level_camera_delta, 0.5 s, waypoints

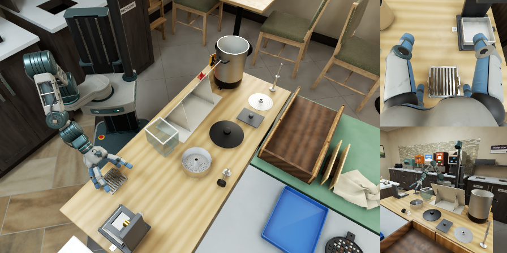R -335 1019 526, 57 72 -39, -82 49 -28, 160, tips 0 -93 157, 93 0 158, 0 94 157, -94 0 157. Base. Camera 1862, 1 78 62, 100 -1 0

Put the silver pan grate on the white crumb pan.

R508510494499500500500t500500500i500500500m500500500r500500500 B500500500
